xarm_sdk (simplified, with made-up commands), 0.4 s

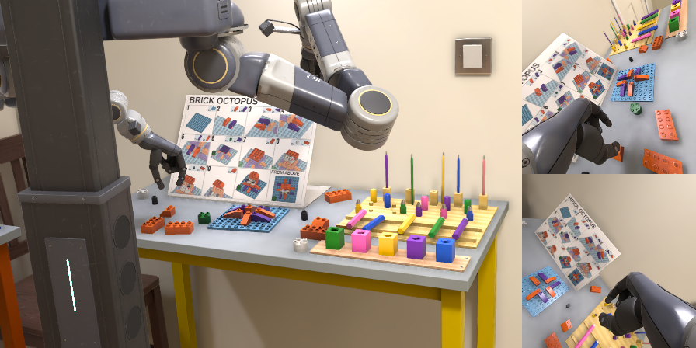R 398 -319 312, 0 0 -100, 99 17 0, 9, tips 15 30 124, 15 64 126, 6 43 74, -10 40 66, -22 40 59. L 414 64 100, 0 0 -100, -60 80 -1, 16, tips 14 -25 125, 16 -69 125, 6 -43 74, -10 -40 66, -21 -39 60. Base. Camera -1179 -675 600, 92 29 -27, 28 -96 -7
right.set_servo_cartesian([397.9, -318.8, 312.0, 179.9, -0.2, 99.9])
right.set_gripper_position(78)
right.move_thumb(14.9, 29.7, 124.5)
right.move_index(15.4, 64.0, 125.6)
right.move_middle(6.1, 43.1, 74.2)
right.move_ring(-9.8, 40.2, 66.0)
right.move_little(-21.6, 39.6, 59.3)
left.set_servo_cartesian([413.9, 64.0, 99.9, -179.7, -0.1, -143.0])
left.set_gripper_position(146)
left.move_thumb(14.4, -24.6, 124.8)
left.move_index(15.5, -69.1, 125.0)
left.move_middle(6.2, -43.1, 74.4)
left.move_ring(-9.5, -40.0, 65.9)
left.move_little(-21.2, -38.6, 59.8)
base.move(0.0, 0.0, 0.0)

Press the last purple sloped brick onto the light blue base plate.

right.set_servo_cartesian([397.9, -318.7, 312.0, 179.9, -0.2, 99.9])
right.set_gripper_position(73)
right.move_thumb(14.8, 29.1, 124.0)
right.move_index(15.2, 63.4, 125.6)
right.move_middle(6.1, 43.2, 74.4)
right.move_ring(-9.8, 40.2, 66.1)
right.move_little(-21.4, 39.6, 59.4)
left.set_servo_cartesian([433.2, 142.7, 101.3, -179.9, 0.3, -127.3])
left.set_gripper_position(145)
left.move_thumb(13.8, -24.2, 125.2)
left.move_index(15.4, -68.6, 125.0)
left.move_middle(6.1, -43.2, 74.6)
left.move_ring(-9.6, -40.2, 65.6)
left.move_little(-20.8, -38.6, 59.5)
base.move(0.0, -0.1, 0.0)
